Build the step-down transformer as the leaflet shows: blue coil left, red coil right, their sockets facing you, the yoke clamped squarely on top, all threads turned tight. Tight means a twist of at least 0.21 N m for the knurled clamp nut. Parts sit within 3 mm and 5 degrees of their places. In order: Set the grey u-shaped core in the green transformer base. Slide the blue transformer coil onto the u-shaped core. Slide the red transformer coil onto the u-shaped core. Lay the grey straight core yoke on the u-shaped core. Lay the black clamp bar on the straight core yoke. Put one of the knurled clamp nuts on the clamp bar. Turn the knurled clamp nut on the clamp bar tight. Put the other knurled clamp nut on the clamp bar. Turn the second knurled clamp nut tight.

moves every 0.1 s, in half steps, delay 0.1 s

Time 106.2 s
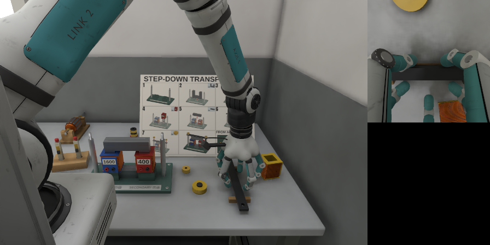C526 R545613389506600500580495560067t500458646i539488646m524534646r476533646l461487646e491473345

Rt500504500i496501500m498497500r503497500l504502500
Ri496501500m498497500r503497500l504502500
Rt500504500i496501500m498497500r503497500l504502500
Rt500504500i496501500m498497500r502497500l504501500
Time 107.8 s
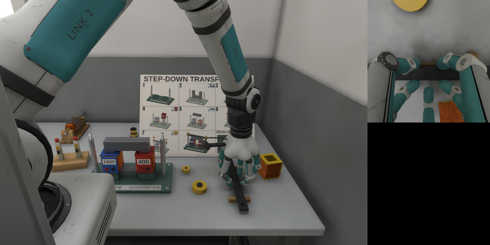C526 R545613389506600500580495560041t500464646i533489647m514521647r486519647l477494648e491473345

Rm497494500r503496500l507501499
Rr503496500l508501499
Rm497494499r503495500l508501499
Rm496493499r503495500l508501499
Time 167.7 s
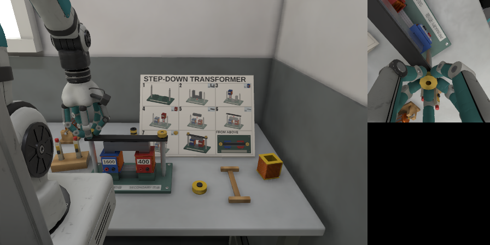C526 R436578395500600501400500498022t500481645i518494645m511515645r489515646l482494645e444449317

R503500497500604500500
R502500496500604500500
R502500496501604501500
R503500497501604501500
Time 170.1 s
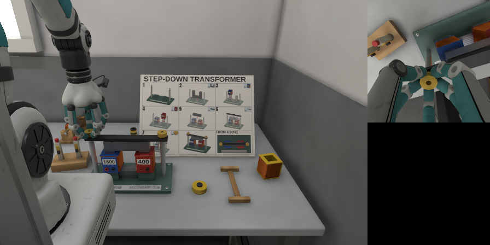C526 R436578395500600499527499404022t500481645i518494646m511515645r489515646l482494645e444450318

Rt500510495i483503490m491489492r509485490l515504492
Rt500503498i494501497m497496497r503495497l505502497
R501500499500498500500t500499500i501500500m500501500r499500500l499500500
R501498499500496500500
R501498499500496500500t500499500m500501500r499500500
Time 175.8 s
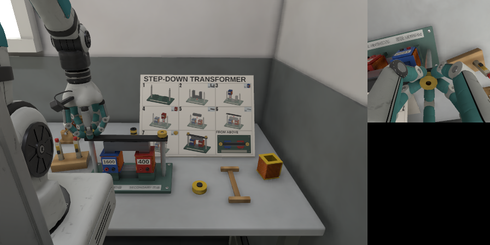C526 R436578395500600501469500595021t500481645i518495645m511514645r490515645l482494645e444449318

R503496497500604500500
R503496497500604500500
R503496497500604500500
R503496497501604501500m483478481r514475480
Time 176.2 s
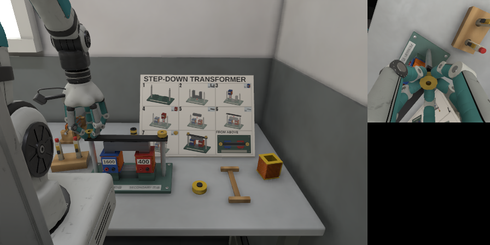C526 R436578395501600500545500589021t500481645i518495645m511514645r490515645l482494645e444450318

R502496496501604501500
R502496496500604500500
R503496497500604500500
R502494496500604500500
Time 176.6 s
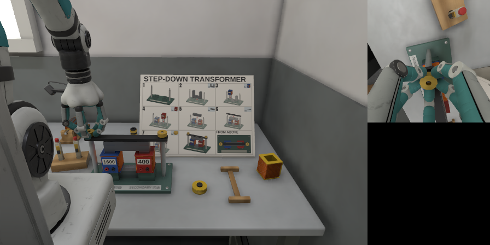C526 R436579395500600500592500540021t500481645i518495645m511514645r490515645l482494645e444450318

R500494497500604500500
R501496499500604500500
R500494497500604500500i472507480r513474480
R500494497500604500500
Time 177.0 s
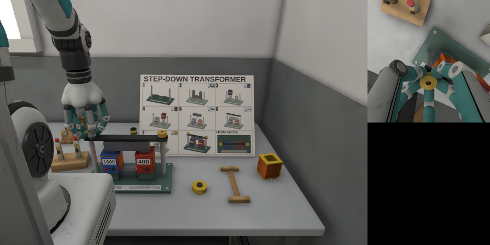C526 R436579395500600499589499455021t500481645i518495645m511514645r490515645l482494645e444450319

R501494499501604501500
R501494499501604501500t500520487l528510479
R501494499500574500500
R501494499500530500500
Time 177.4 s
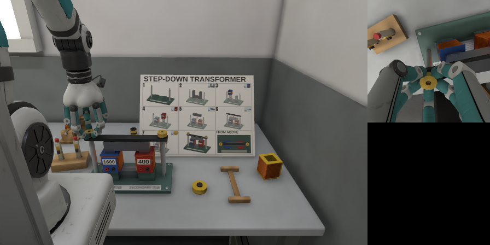C526 R436579395499600499533500406021t500481645i518495645m510514644r489515645l482494645e444450318

Rt500517490i476505484m487481485r511478484l524509484
Rt500514492i479504487m489484488r509480487l521508487
Ri480504488m489484489r508481488l520508487
hold
Rt500509495i486503493m493489493r506487493l514506492
Rt500502499i496501499m498497499r502497499l504501499
R501496499500498500500t500499500i500500499m500500499r500500499l500499500
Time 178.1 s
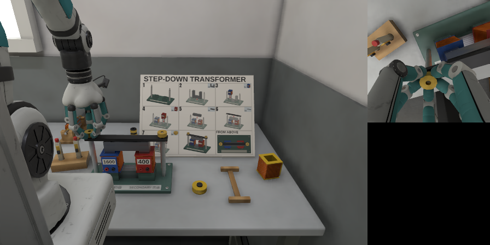C526 R436578395499600499528500404022t500480645i518494645m511515645r489515645l481494646e444450318

Ri500500499m500500499r500500499l500500499
R501498499500496500500t500500499i500500499m500500499r500500499l500500499
R501498499500496500500t500499499i500500499m500500499r500500499l499500499
R500498497500482500500t500498500i502499500m501501500r499501500l498500500
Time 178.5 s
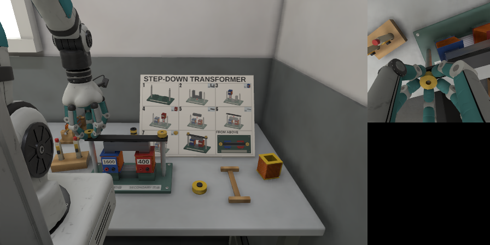C526 R436578395500600499530500405026t500479645i520494645m512517645r488517646l480493646e444450318

R500498497500446500500t500498500
R501500499500412500500t500499500i501499500m501501500r499501500
R501500499500398500500
R503498497500396500500r499501500l499499500
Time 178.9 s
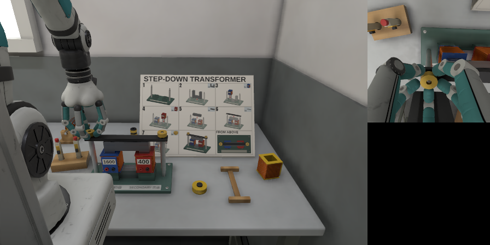C526 R436578395500600499570500429029t500477645i522493645m513518645r487518645l478493646e444450318

R503498497500396500500t500499501i502500501m501502501r499502501l498499500
R501498499500396500500t500498501r499502501
R501500499500396500500t500498501i502499501m502502501r499502501
R501500499500396500500t500498501l499500501
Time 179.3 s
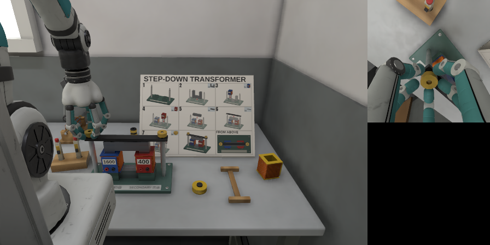C526 R436578395501600500600499499032t500476646i523493646m514519646r486520646l477492646e444450318

R501498499500396500500i501499501m501502501
R501498499500396500500r499501500
R503498497500396500500i501500500
R504498499500396500500
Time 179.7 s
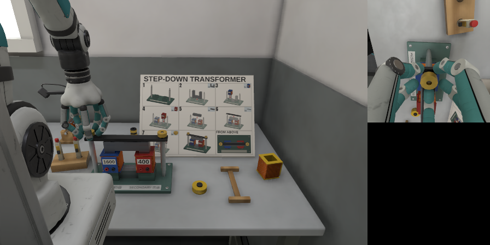C526 R436578395501600500571499570035t500474647i524492647m515521647r485521646l476492647e444450318

R503498500500398500500
R501498499500398500500
R501500499500396500500
R501500499500396500500
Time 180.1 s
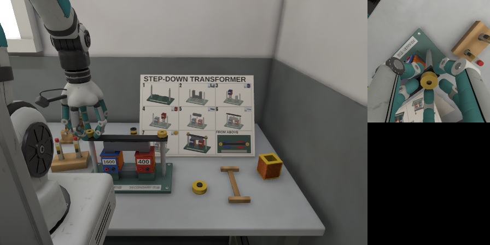C526 R436578395500600501501499600035t500474647i524492646m515521647r485521646l476492647e444449318

R501498499500396500500
R501498499500396500500
R501498499500396500500
R501498499500396500500
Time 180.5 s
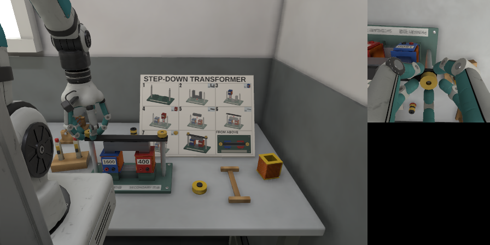C526 R436578395500600501430499571035t500474647i524492646m515521647r485521646l476492647e444449318

R501498499500396500500
R503498500500396500500
R503500500500396500500
R501500499501396499500
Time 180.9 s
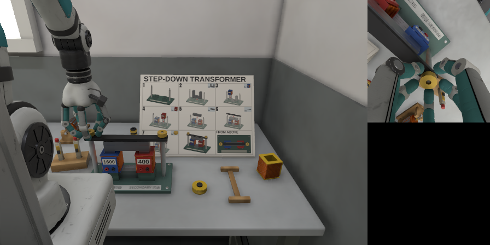C526 R436578395499600500400499500035t500474647i524492646m515521647r485521646l476492647e444449318

R501498499501396499500
R503498497500396500500
R503498497500402500500
R501500499500436500500
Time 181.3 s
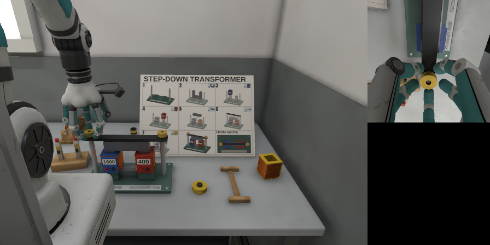C526 R436578395500600500423500437035t500474647i524492646m515521647r485521646l476492647e444449318

R501498499500476500500
R501498499
hold
Rt500501500i499500500m499498500r500499500l502500500
Rt500505500i496501500m497496500r502497500l505501500
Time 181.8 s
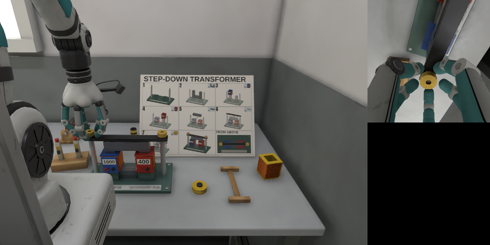C526 R436578395500600500444500417035t500474647i524492646m515521647r485521646l476492647e444450318

R501500499500502500500i495501500m497495500l505502500
Rt500505500i495501500m497496500r503497500l505502500
R501498499500504500500i496501500r503496500
R501498499500506500500t500505498i494502497m496494496r504495497l508502496
